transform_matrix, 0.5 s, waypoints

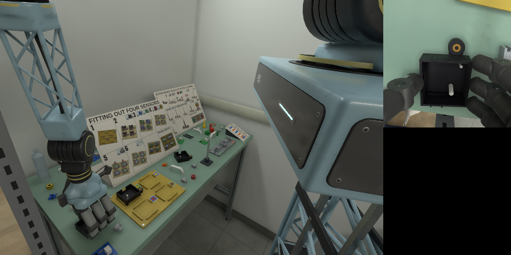R 598 2 33, -1 0 -100, -95 32 1, 56, tips 0 -42 176, 30 38 178, 0 38 178, -30 38 178. Base. Camera 250 362 584, 12 -89 -43, -98 -17 8
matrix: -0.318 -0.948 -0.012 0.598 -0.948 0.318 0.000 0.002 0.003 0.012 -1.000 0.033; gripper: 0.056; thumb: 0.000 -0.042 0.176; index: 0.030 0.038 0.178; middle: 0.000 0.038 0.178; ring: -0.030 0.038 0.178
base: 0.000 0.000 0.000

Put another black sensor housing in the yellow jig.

matrix: -0.318 -0.948 -0.012 0.595 -0.948 0.318 0.000 0.002 0.003 0.012 -1.000 0.054; gripper: 0.038; thumb: 0.000 -0.021 0.171; index: 0.030 0.027 0.176; middle: 0.000 0.027 0.176; ring: -0.030 0.027 0.176
